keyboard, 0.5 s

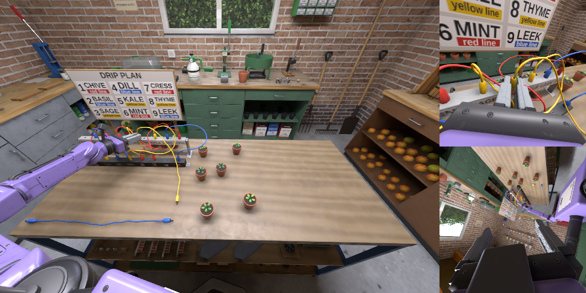R 422 49 72, -65 51 56, -37 44 -82, 94. L -419 461 585, 47 26 84, 87 0 -49, 14. Base. Head 15 42. Camera 610, 0 67 74, 100 0 0

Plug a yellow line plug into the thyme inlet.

L> d10 r3 w20 x13
